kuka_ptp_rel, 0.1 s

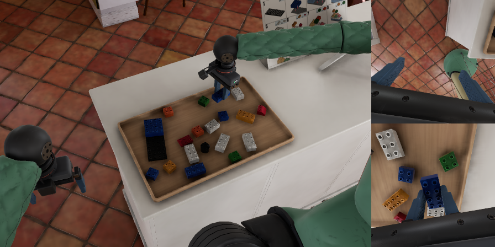R joints 83 27 -98 98 82 -79 -43, 754 4 70, 0 0 -100, 90 43 0, 30. L joints -53 70 61 137 86 -103 29, 405 559 231, 0 0 -100, 0 -100 0, 110. Torso joints 813. Base. Camera -48 359 1033, 58 -16 -80, -26 -97 1

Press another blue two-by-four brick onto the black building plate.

R: PTP_REL {A1 0.10, A2 -1.54, A3 -0.17, A4 0.24, A5 0.00, A6 0.14, A7 -1.97}
R: GRIP(20.4)
L: PTP_REL {A1 0.03, A2 0.03, A3 0.04, A4 0.00, A5 0.06, A6 -0.05, A7 0.03}
